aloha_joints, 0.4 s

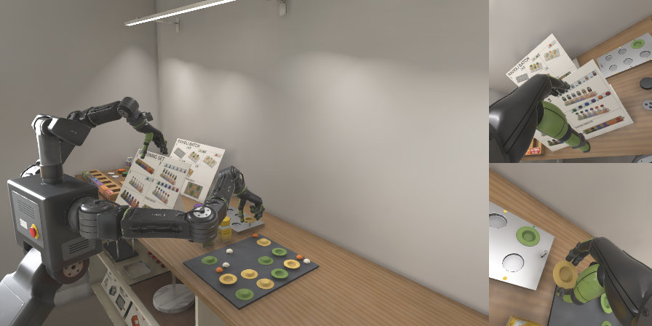R joints 88 58 -74 86 59 -80 50, 591 -394 84, 0 0 -100, 92 -39 0, 51, tips 15 13 125, 24 79 126, 6 79 126, -10 40 63, -21 39 57. L joints 134 15 -85 89 96 -97 75, 427 -12 317, 0 0 -100, -100 0 0, 96, tips 15 12 123, 21 -106 124, 4 -106 125, -13 -107 122, -28 -104 102. Torso joints 334. Base. Camera -457 -1135 645, 78 58 -25, 60 -80 3
[2.330, 0.256, -1.487, 1.548, 1.679, -1.686, 1.306, 1.00, 0.015, 0.012, 0.123, 0.021, -0.106, 0.124, 0.004, -0.106, 0.125, -0.013, -0.107, 0.122, -0.028, -0.104, 0.102, 1.537, 1.010, -1.296, 1.497, 1.034, -1.390, 0.869, 0.53, 0.015, 0.013, 0.125, 0.024, 0.079, 0.126, 0.006, 0.079, 0.126, -0.010, 0.040, 0.063, -0.021, 0.039, 0.057, 0.334, 0.000, 0.000, 0.000]

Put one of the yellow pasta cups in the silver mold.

[2.329, 0.256, -1.487, 1.553, 1.678, -1.685, 1.310, 1.00, 0.015, 0.012, 0.123, 0.021, -0.106, 0.124, 0.004, -0.106, 0.125, -0.013, -0.107, 0.122, -0.028, -0.104, 0.102, 1.566, 0.715, -1.327, 1.230, 0.976, -1.386, 0.900, 0.38, 0.016, 0.017, 0.125, 0.023, 0.078, 0.126, 0.006, 0.077, 0.125, -0.010, 0.040, 0.063, -0.021, 0.039, 0.057, 0.335, 0.000, 0.000, 0.000]
